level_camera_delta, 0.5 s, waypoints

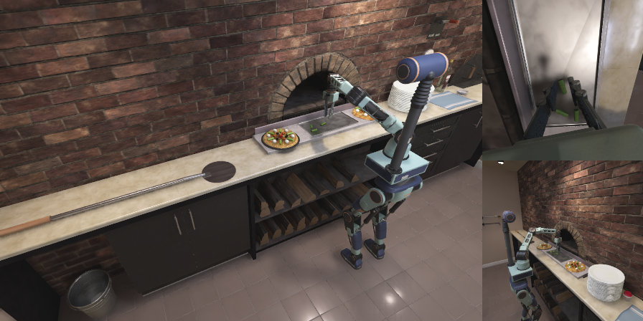R 602 947 1797, 1 100 0, 59 -1 -81, 29. Base. Camera 1030, -3 60 80, 100 5 0

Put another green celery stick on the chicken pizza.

R473521489500499500500 B500500500
